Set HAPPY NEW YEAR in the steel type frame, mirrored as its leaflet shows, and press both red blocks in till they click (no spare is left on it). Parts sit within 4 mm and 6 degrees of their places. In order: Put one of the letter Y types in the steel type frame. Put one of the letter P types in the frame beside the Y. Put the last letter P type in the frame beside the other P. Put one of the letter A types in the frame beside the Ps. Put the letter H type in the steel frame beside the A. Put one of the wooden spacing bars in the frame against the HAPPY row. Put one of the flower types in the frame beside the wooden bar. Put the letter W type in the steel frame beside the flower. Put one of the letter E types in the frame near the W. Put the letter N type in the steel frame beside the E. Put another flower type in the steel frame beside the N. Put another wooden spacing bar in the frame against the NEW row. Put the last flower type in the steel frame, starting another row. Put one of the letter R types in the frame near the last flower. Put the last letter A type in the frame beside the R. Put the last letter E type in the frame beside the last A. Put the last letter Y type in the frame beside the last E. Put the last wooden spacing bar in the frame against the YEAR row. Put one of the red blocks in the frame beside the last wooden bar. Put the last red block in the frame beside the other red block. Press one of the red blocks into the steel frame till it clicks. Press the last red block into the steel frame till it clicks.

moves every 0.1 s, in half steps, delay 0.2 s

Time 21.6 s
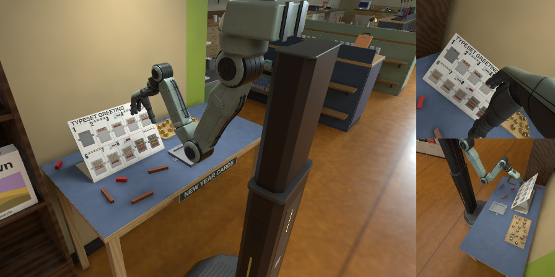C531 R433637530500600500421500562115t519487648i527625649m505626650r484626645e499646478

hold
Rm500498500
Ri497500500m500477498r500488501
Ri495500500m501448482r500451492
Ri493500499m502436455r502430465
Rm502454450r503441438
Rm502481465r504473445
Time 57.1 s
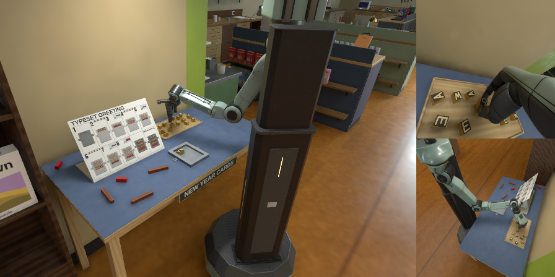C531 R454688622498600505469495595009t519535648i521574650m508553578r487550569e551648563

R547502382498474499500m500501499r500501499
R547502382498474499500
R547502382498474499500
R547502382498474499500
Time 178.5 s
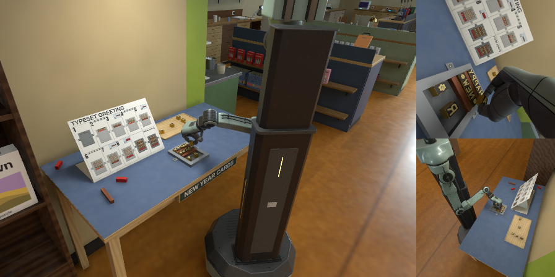C531 R492689558517591537415494552008t520538648i521577650m508554576r487552568e588654554

R516516474499522496500
R507510488
hold
hold
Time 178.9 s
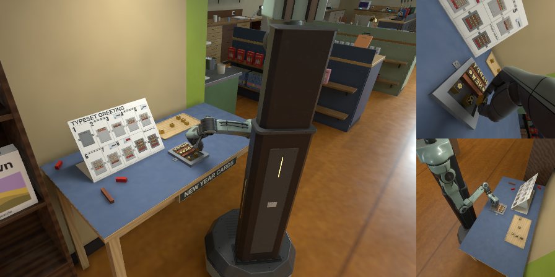C531 R498692550525591533428494570008t520538648i521577650m508554576r487552568e583654552

R502508500
R504516499498500499500
R504516499498498500500
R500510498
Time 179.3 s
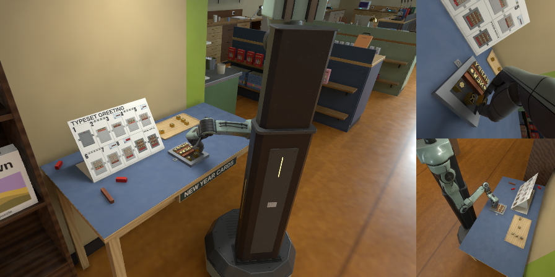C531 R498693549526591532428496570008t520538648i521577650m508554576r487552568e583654552

R494504491
R488500484
R483500481
R481500482
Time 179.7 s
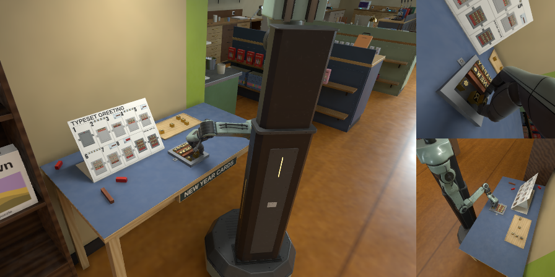C531 R498695548525591532428496569008t520538648i521577650m508554576r487552568e583654551

R486504485
R489510488
R492508492
R495504495
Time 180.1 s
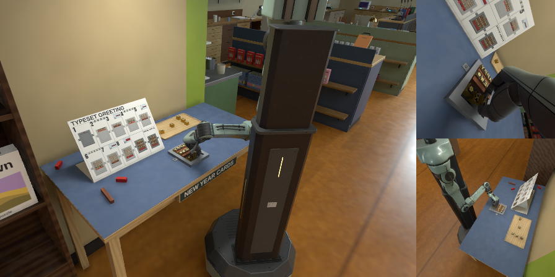C531 R494696544526591532428496569008t520538648i521577650m508554576r487552568e579654549

R497502497
R499500496
R500500498t503512497
R500500498
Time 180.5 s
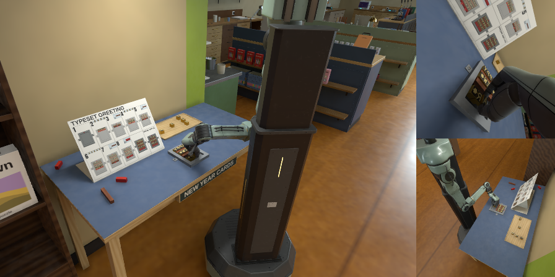C531 R493697543525591532428496569008t519538648i521577650m508554576r487552568e578654549

hold
hold
R500502498t502508498i501490498
Rt501503499i500497499
R500502500t500499500i500500499
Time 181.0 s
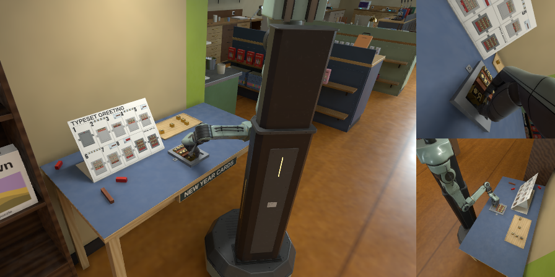C531 R493697543525591532428496569008t519539648i521578650m508554576r487552568e578654549

R500502500i500500499
Rt500498500i501500500
R500498500t501498500
R500486500t501495500i500502500
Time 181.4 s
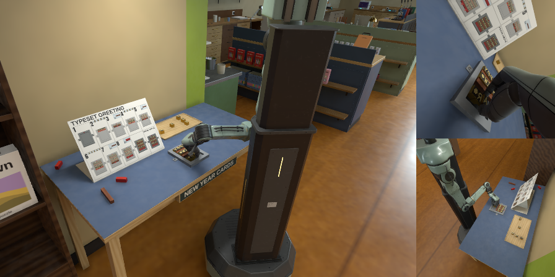C531 R493697543525591532428496569009t518539648i521580650m508554576r487552568e578654549

R500472500t501494501i499502500
R494468508500496500500m500500501r500499501
R486472520498488500500t500496500m500499506r500498506
R470484540497476503500t500498500i500499500m500498509
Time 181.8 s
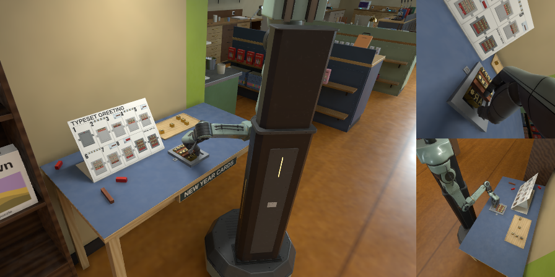C531 R492692544525591532427496568016t519533649i520582650m508554576r487552568e577654548

R456494557497464503500m500498509r500499507
R450500567495460503500m500500503r500499506
R448500569495458505500m500500503r500499505
R448500567495458505500t500499500m500500503r500499503
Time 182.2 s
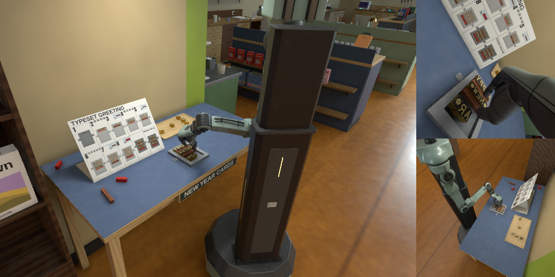C531 R483690555516593534413498549017t519531648i520582650m508552586r487549576e582654551

R448500567493458506500
R448500567493458506500m499501502r500500501
R448500567495458505500
R448500567495458503500
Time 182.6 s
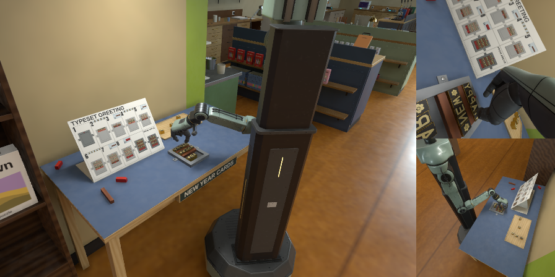C531 R471691570504595532402498519017t519530648i520582650m508552589r487548579e583654552

R446500570494460501500
R446500570494460501500m500500501
R446500570494458501500
R445500572492458502500
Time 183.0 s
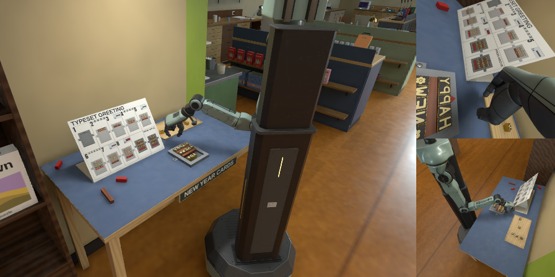C531 R459691585494596527401497487018t519530648i521582650m508552589r487549580e573653555

R443500575492458500500
R445500572494458499500
R449502565496462499500
R464510547498472499500
